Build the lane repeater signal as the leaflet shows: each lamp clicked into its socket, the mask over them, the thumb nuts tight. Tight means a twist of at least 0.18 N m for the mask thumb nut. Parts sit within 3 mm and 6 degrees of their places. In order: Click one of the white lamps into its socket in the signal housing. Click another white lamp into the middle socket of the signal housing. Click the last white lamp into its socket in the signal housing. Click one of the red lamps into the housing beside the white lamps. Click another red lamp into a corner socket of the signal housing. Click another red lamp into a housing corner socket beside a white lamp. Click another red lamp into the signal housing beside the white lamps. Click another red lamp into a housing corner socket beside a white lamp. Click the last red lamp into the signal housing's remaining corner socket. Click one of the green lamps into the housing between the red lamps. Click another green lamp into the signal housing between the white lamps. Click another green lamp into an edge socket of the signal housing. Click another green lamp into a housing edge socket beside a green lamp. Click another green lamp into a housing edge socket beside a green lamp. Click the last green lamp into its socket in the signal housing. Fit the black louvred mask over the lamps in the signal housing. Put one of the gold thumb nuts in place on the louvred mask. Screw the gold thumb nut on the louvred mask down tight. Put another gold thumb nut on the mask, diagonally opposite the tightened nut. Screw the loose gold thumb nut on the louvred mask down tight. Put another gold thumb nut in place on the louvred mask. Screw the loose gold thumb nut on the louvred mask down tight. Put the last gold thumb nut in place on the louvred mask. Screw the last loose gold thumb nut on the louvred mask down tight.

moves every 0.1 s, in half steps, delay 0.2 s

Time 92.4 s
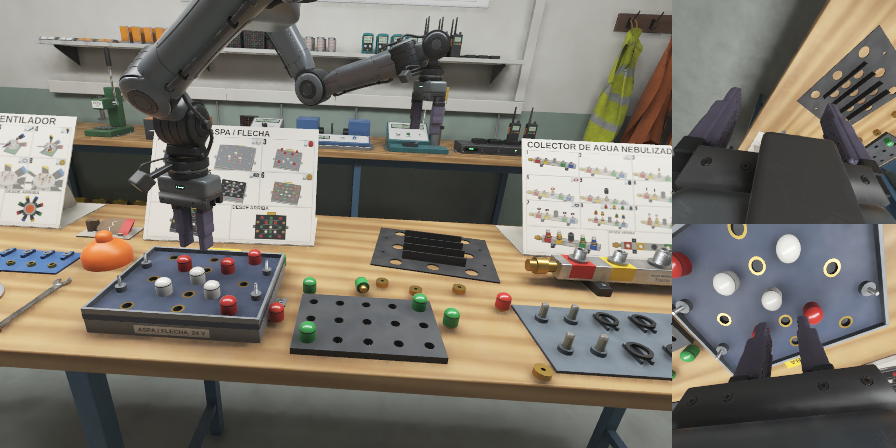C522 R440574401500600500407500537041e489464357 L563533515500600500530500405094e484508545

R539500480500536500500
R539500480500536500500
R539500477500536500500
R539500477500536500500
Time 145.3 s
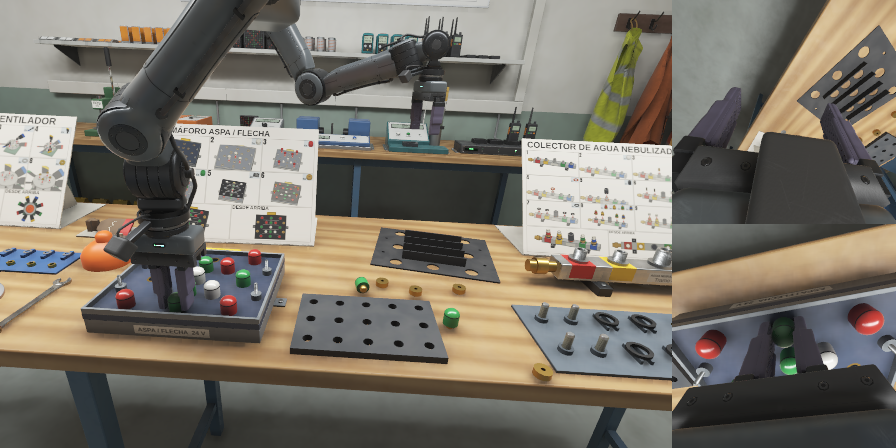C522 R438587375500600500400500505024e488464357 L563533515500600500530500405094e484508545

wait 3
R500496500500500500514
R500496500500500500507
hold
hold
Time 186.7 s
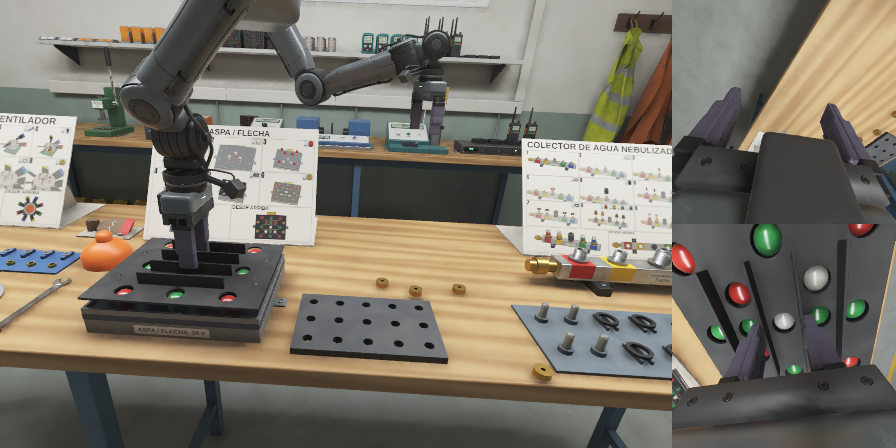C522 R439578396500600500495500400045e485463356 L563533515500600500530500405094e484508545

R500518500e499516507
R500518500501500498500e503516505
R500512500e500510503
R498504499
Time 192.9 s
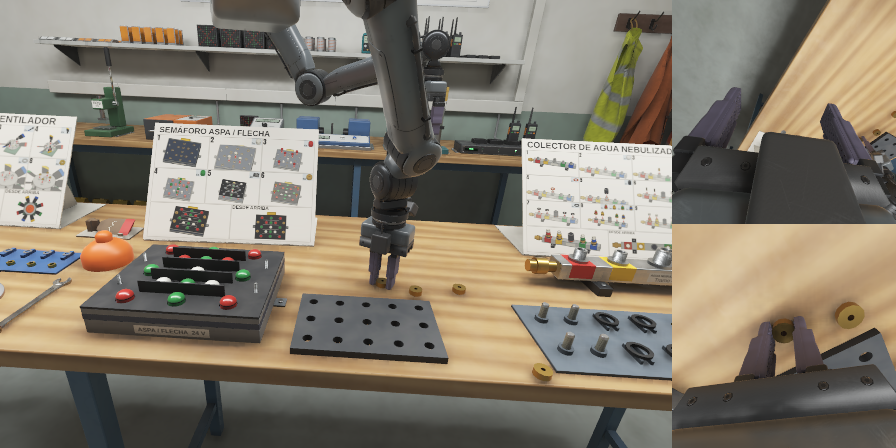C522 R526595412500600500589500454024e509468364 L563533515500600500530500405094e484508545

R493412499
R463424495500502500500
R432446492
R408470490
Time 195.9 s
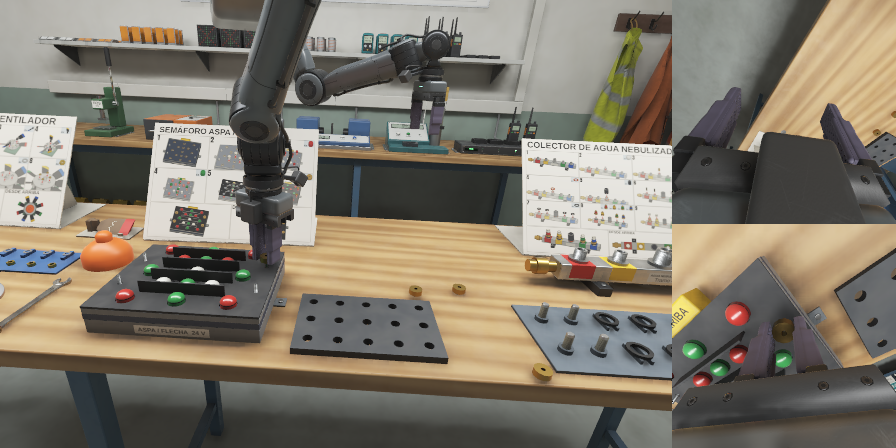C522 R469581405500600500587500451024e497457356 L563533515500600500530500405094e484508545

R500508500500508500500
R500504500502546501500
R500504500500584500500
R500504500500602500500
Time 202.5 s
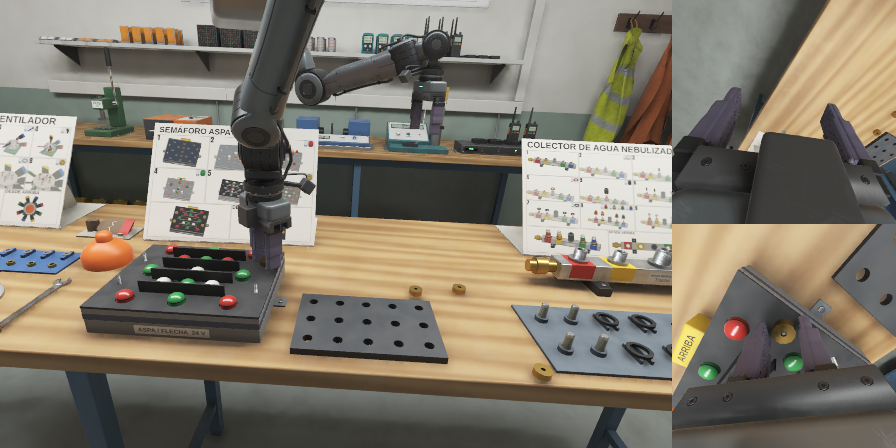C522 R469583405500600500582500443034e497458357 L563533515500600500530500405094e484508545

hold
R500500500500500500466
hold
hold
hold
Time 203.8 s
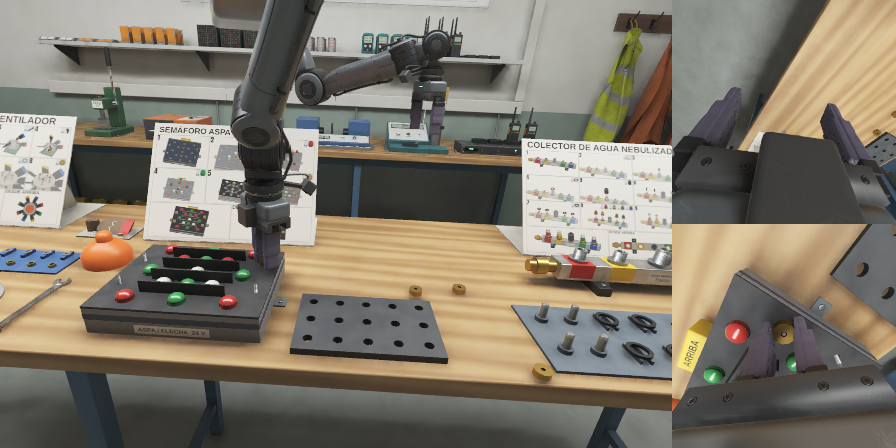C522 R469583405500600500549500413024e496458357 L563533515500600500530500405094e484508545

R500500500500606500500
R500500500500606500500
R500500500500604500500
R500500500500604500500
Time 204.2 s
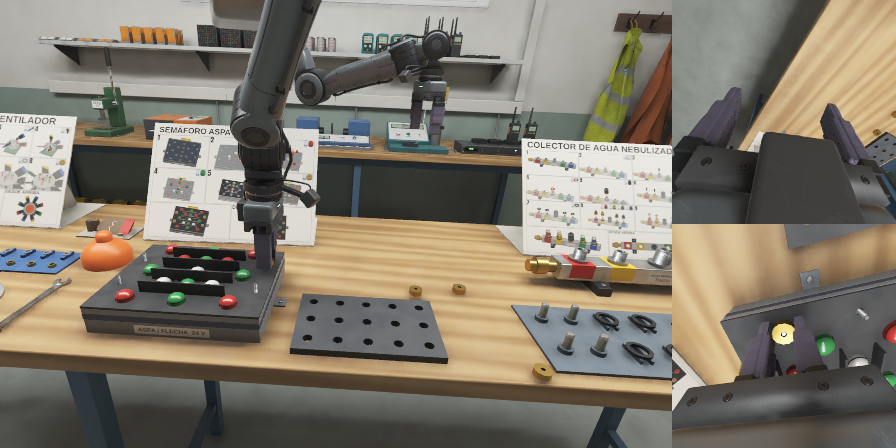C522 R469584405500600500471500404024e495458356 L563533515500600500530500405094e484508545

R500500500500606500500
R500500500500606500500
R500500500500604500500
R500500500500604500500
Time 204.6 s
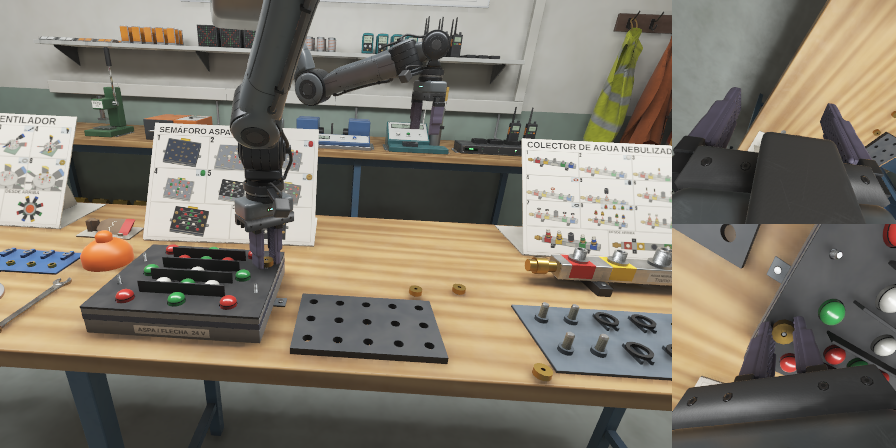C522 R469584405500600500411500454024e495457356 L563533515500600500530500405094e484508545

R500500500500606500500e504500501
R500500500500606500500
R500500500500604500500
R500500500500604500500
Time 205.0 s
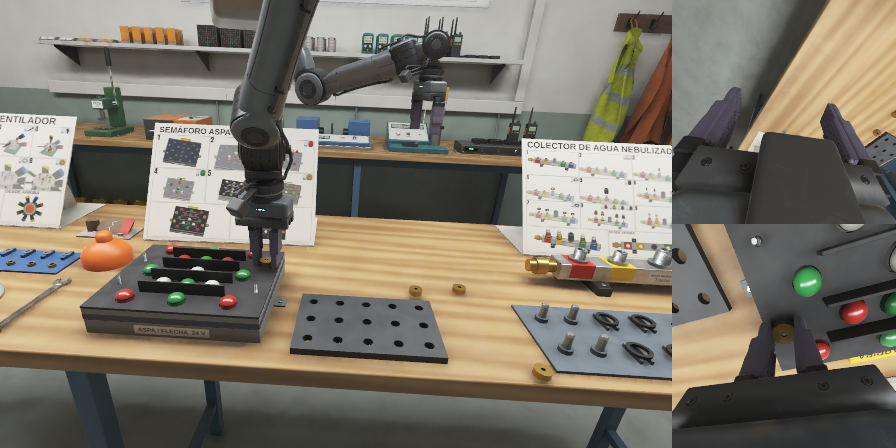C522 R469584405500600500405500532024e495458356 L563533515500600500530500405094e484508545

R500500500500606500500
R500500500500606500500
R500500500500604500500
R500500500500606500500
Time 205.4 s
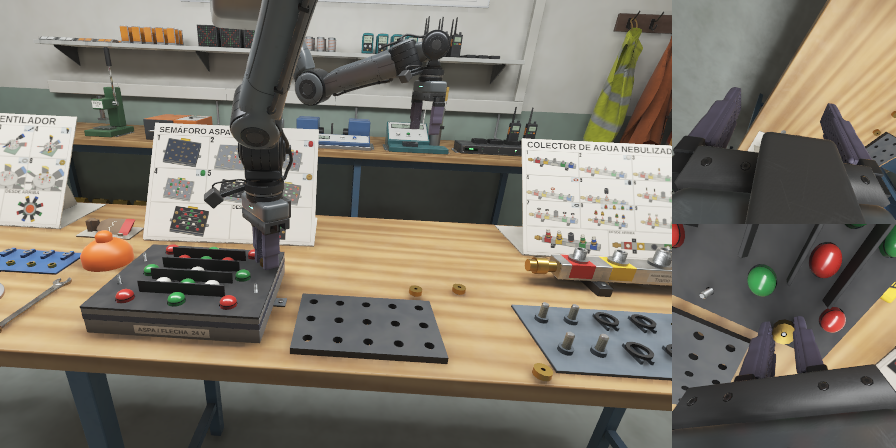C522 R469584405500600500458500591024e494457356 L563533515500600500530500405094e484508545

R500500500500606500500
R500500500500606500500
R500500500500604500500
R500502500500604500500
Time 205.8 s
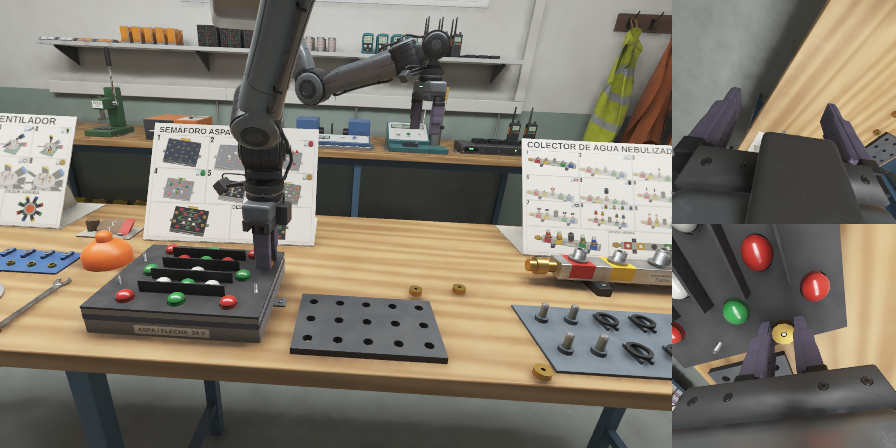C522 R469584405500600500536500593024e493457356 L563533515500600500530500405094e484508545

R500502500500598500500
R500500500500562500500
hold
hold
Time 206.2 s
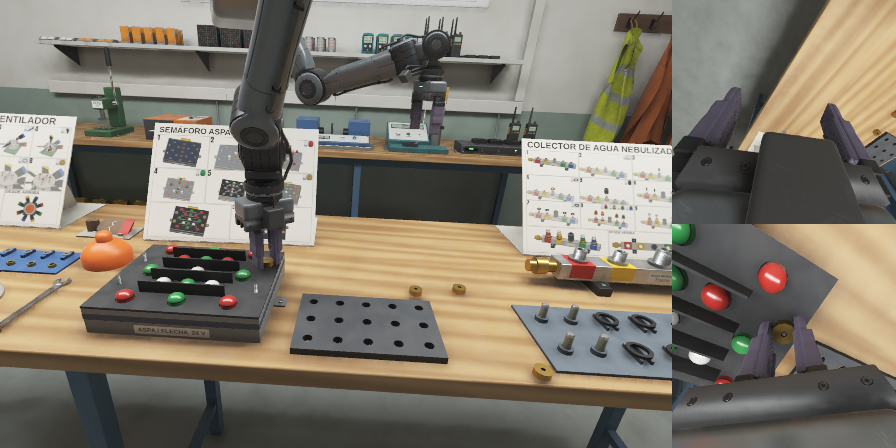C522 R469584405500600500586500551024e492457356 L563533515500600500530500405094e484508545

hold
R500500500500500500515
R500500500500500500510
hold
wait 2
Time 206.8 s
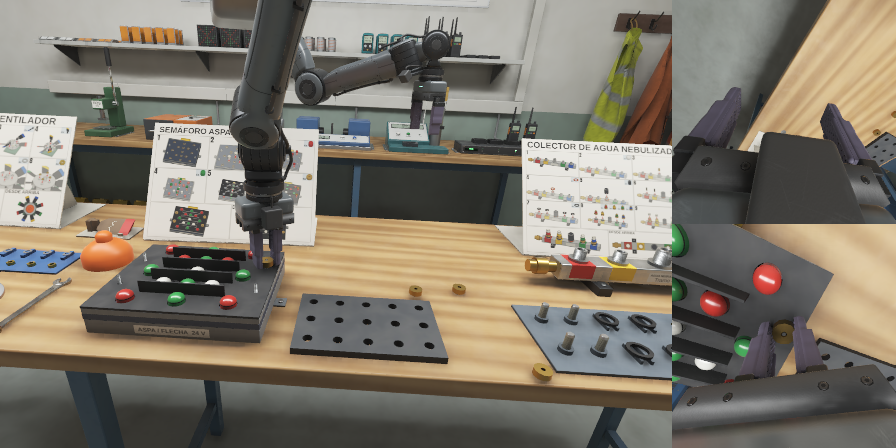C522 R469584405500600500586500550031e492457356 L563533515500600500530500405094e484508545

hold
hold
hold
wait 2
R500500500500476500500
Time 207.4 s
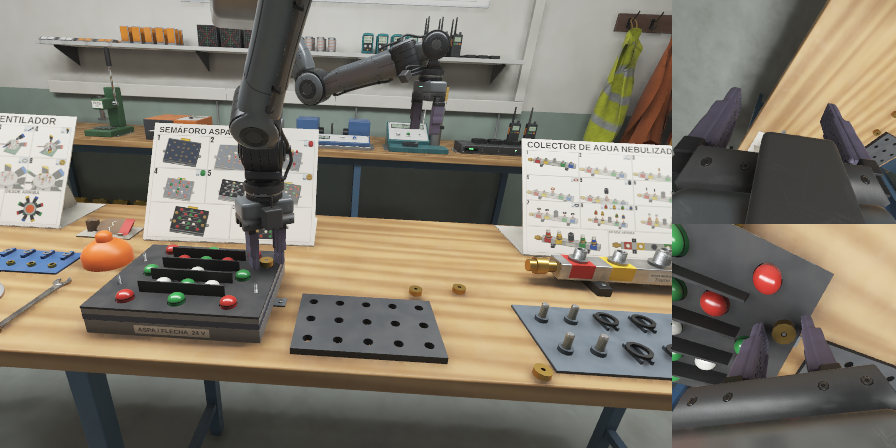C522 R469584405500600500586500550034e492457356 L563533515500600500530500405094e484508545

R500500500500434500500
R500500500500404500500
R498500499500396500500
R500500500500396500500
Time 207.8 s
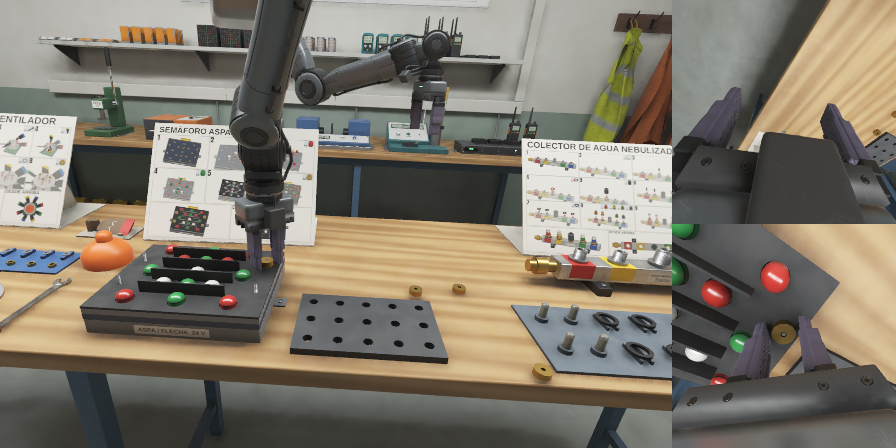C522 R469584405500600500565500576034e493457356 L563533515500600500530500405094e484508545

R500500500500394500500
R500500500500394500500
R500500500500394500500
R500500500500396500500
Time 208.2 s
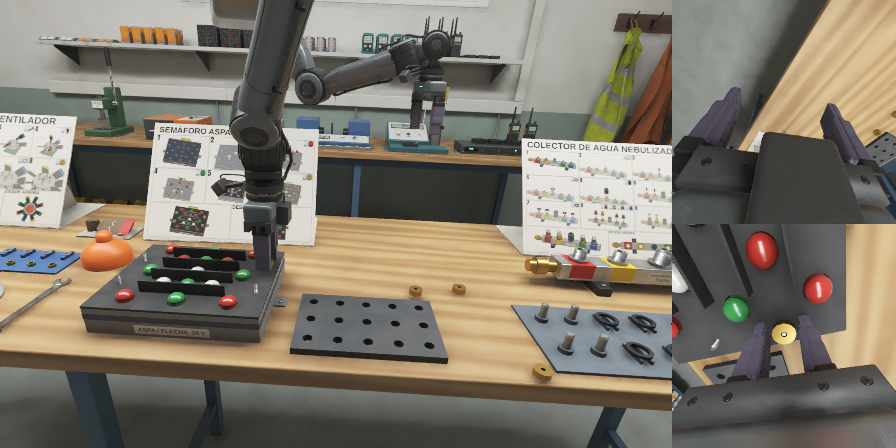C522 R469584405500600500490500599034e493457356 L563533515500600500530500405094e484508545

R500500500500396500500
R500500500500394500500
R500500500500394500500
R500500500500396500500
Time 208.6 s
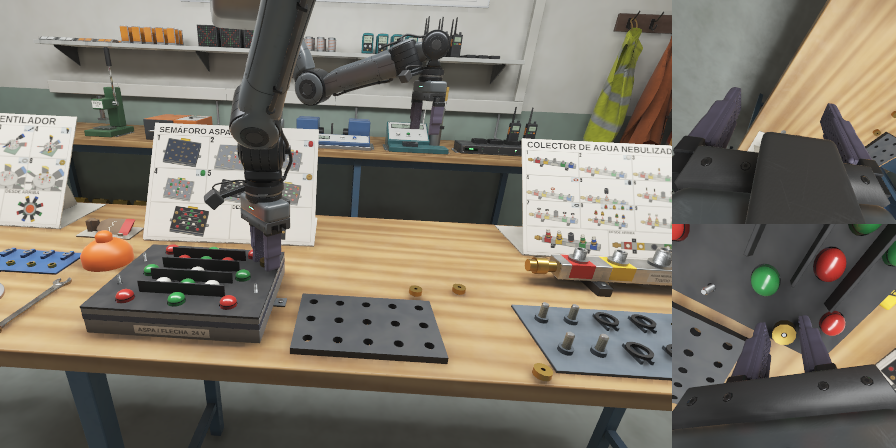C522 R469584405500600500422500562034e494457356 L563533515500600500530500405094e484508545

R500500500500396500500
R500500500500394500500
R500500500500394500500
R500500500500396500500e510504503
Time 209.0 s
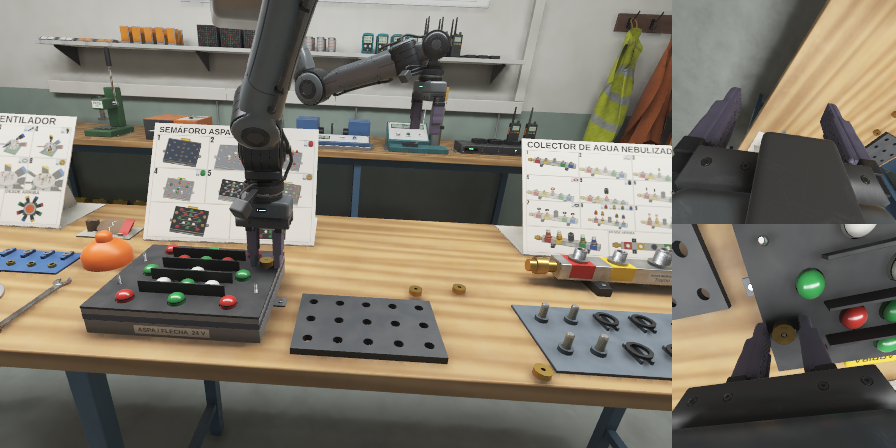C522 R469584405500600500401500486034e494457356 L563533515500600500530500405094e484508545

R500500500500396500500
R502500501500396500500
R498500499500394500500
R500500500500394500500
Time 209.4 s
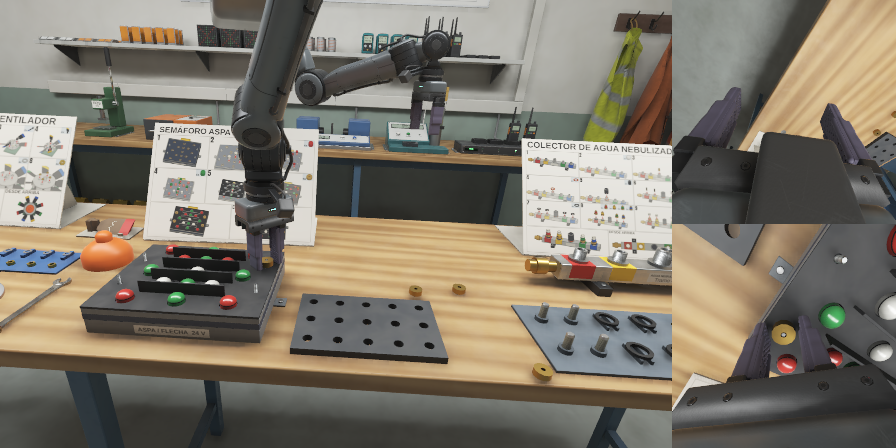C522 R469584405500600500441500419034e496458357 L563533515500600500530500405094e484508545

R500500500500396500500
R500500500502396501500
R500500500502394501500
R500500500501394498500
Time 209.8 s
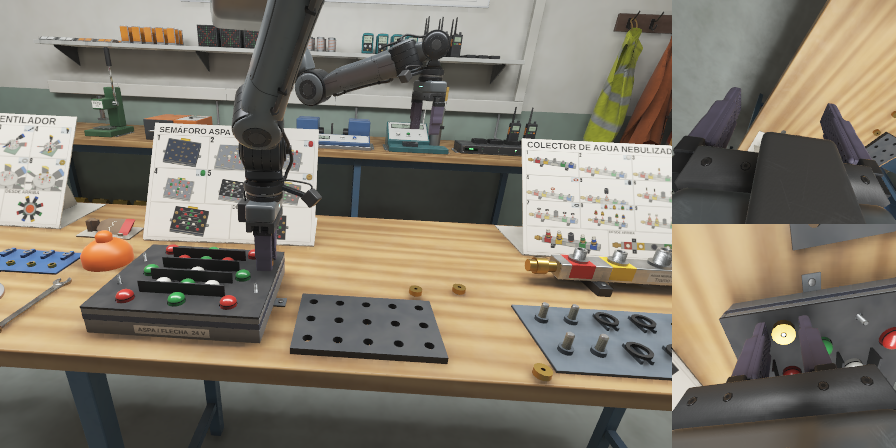C522 R469584405500600500517500402034e497458357 L563533515500600500530500405094e484508545

R500500500501396498500
R500500500500420500500
R500500500500462500500
R500500500500490500500
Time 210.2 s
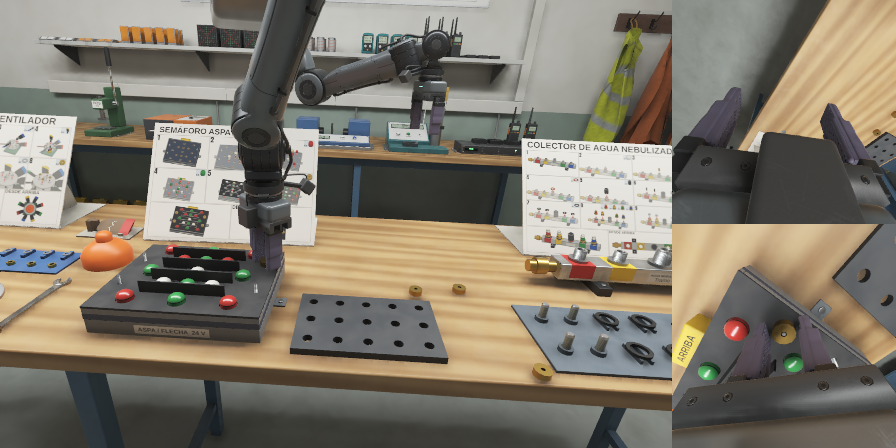C522 R469584405500600500582500442034e497458357 L563533515500600500530500405094e484508545

hold
R502500501500500500466
hold
R500500500
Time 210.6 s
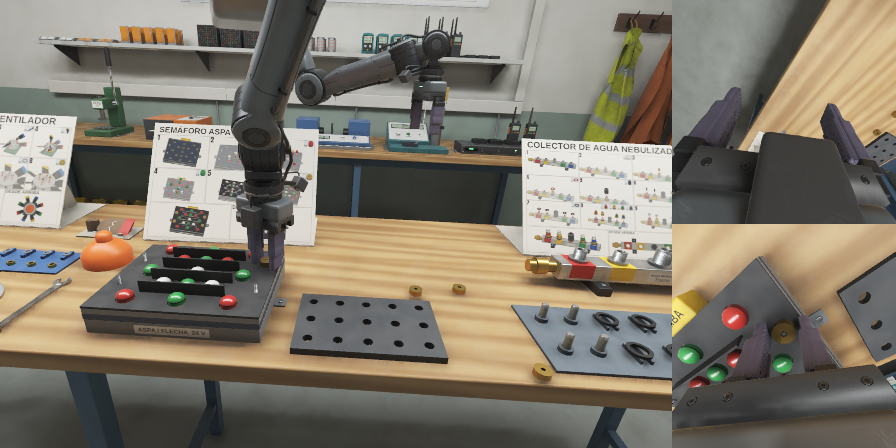C522 R469584405500600500587500451034e497458357 L563533515500600500530500405094e484508545

hold
hold
hold
R500500500500524500500
R500500500500568500500
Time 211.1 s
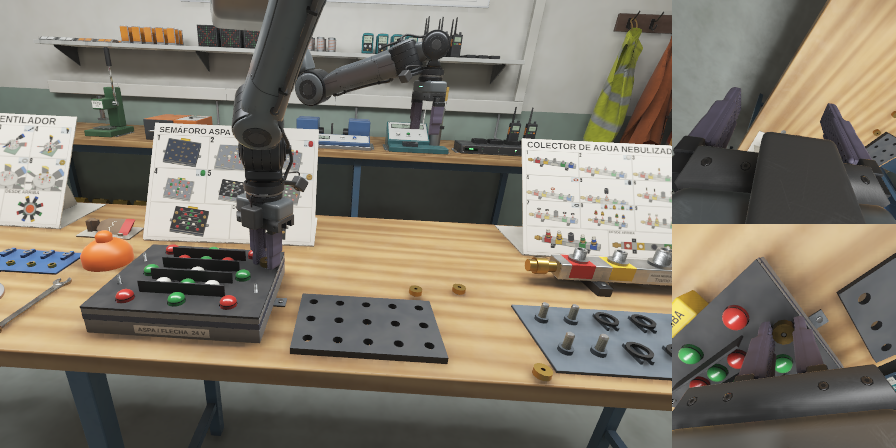C522 R469584405500600500587500451024e497458357 L563533515500600500530500405094e484508545

R500500500500596500500
R500500500500604500500
R500500500500604500500
R500500500500604500500
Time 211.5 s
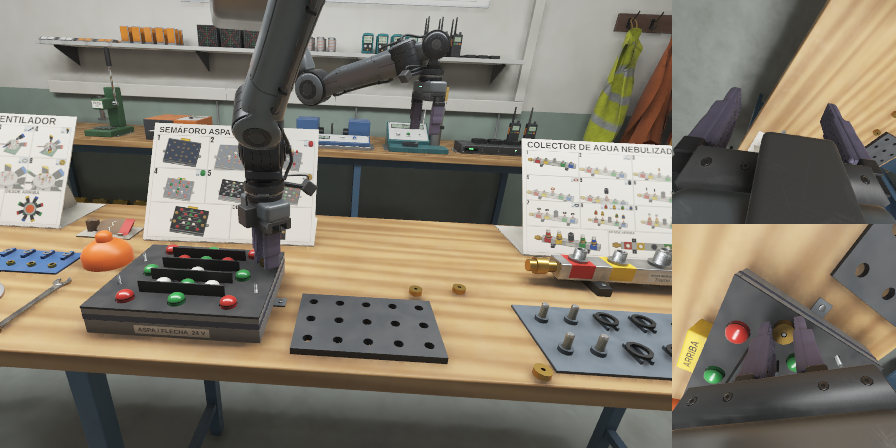C522 R469584405500600500540500408024e496458357 L563533515500600500530500405094e484508545

R500500500499606502500
R500502500499606502500
R500502500500606500500
R500502500500606500500
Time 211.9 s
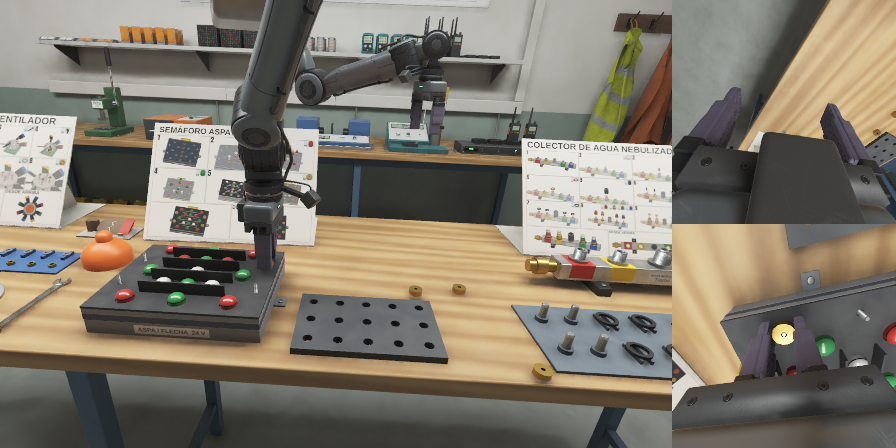C522 R469584405500600500472500404024e496458356 L563533515500600500530500405094e484508545

R500502500500604500500
R500502500499604502500
R500502500499606502500
R500502500499606502500
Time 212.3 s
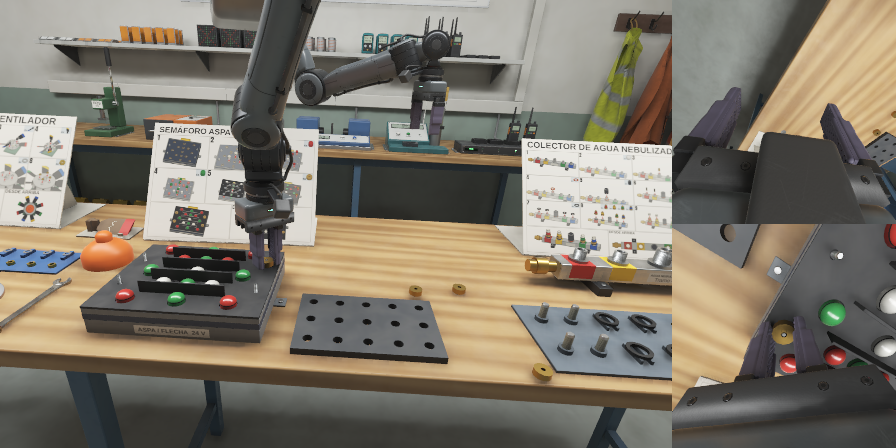C522 R469584405500600500411500454024e495458356 L563533515500600500530500405094e484508545

R500502500499606502500
R500502500499606502500
R500502500499604502500
R500502500500604500500
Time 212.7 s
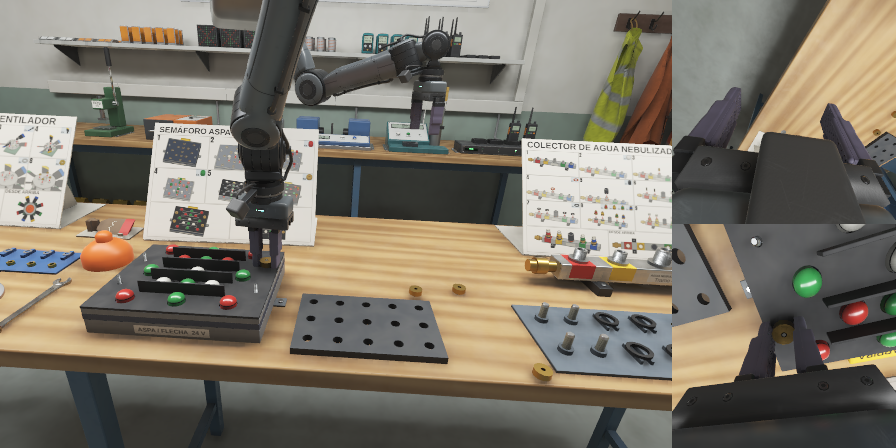C522 R469584405500600500405500533024e494457356 L563533515500600500530500405094e484508545

R500502500500606500500
R500502500500606500500
R500502500500604500500e504502501
R500502500499604502500
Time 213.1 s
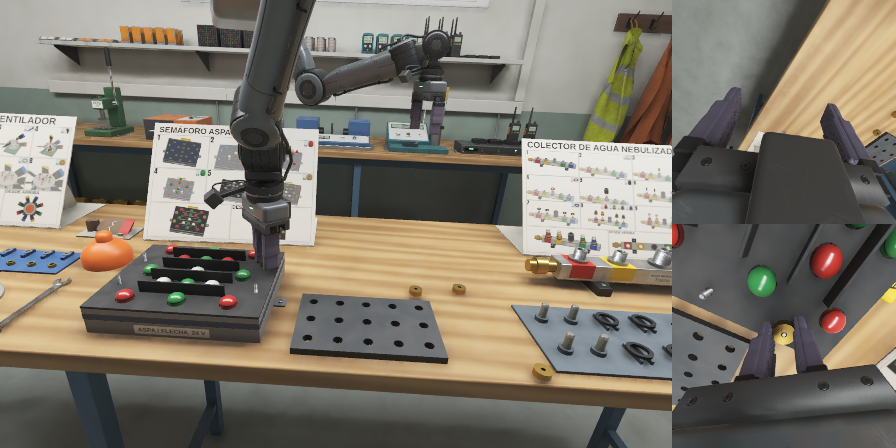C522 R469584405500600500458500591024e493457356 L563533515500600500530500405094e484508545

R500502500499606502500
R500502500500606500500
R500502500500604500500
R500502500500604500500
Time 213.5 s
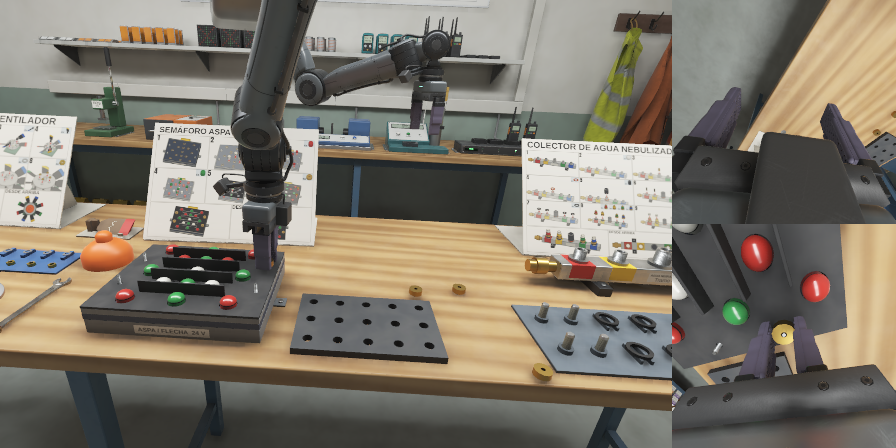C522 R469584405500600500536500593024e493457356 L563533515500600500530500405094e484508545

R500502500500582500500
R500502500500538500500
hold
hold
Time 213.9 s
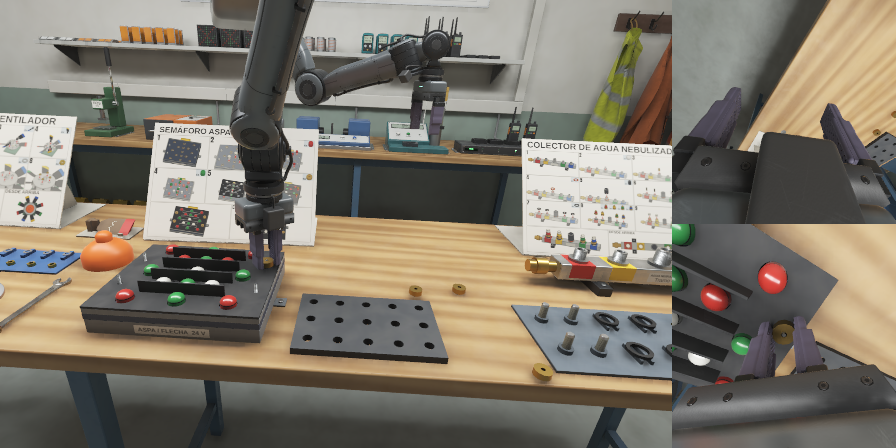C522 R469584405500600500586500551024e493457356 L563533515500600500530500405094e484508545

R500502500500500500515
R500502500500500500510
hold
hold
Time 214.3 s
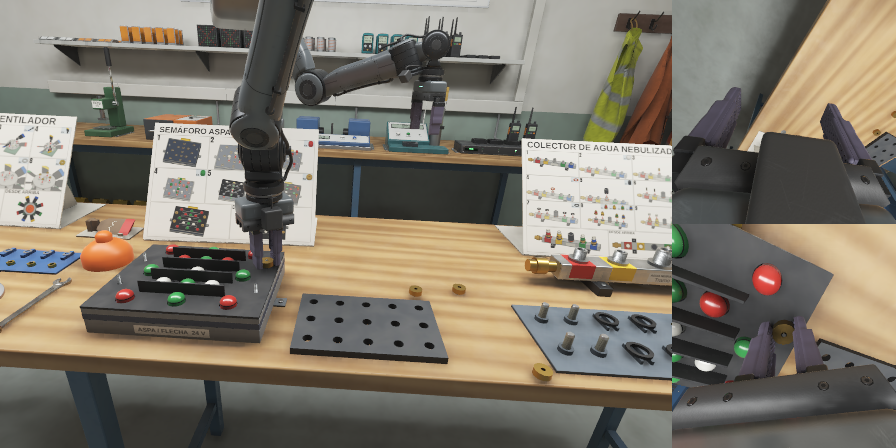C522 R469584405500600500587500550025e493457356 L563533515500600500530500405094e484508545

hold
hold
R500500500500492500500
R500500500500454500500
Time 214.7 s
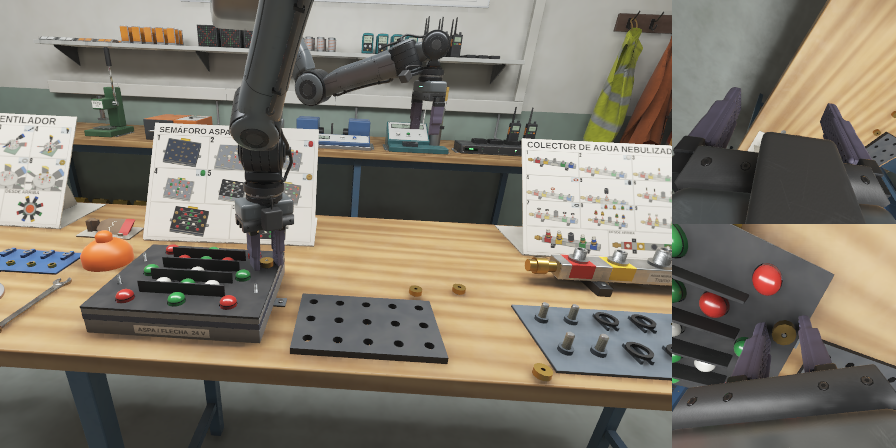C522 R469584405500600500587500550034e493457356 L563533515500600500530500405094e484508545

R500500500500416500500
R501500498500398500500
R500498500500396500500
R500500500500394500500
